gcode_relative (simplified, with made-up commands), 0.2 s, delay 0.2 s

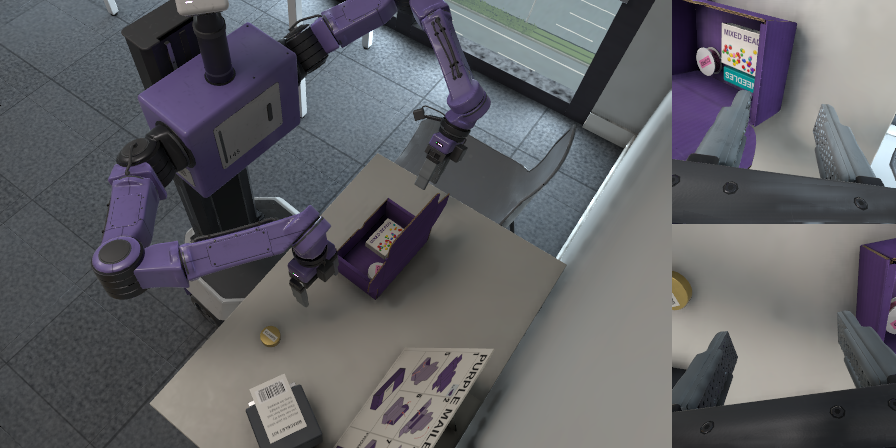R 495 -160 108, 11 1 -99, -4 100 1, 86. L 505 211 122, 2 -53 -85, -3 85 -53, 55. Base. Camera 868 -528 1230, -34 39 -86, 74 67 1

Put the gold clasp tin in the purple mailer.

T1 G91 G1 X-10.2 Y-39.4 Z-11.3 A0.0 B1.5 C0.4 S86.0
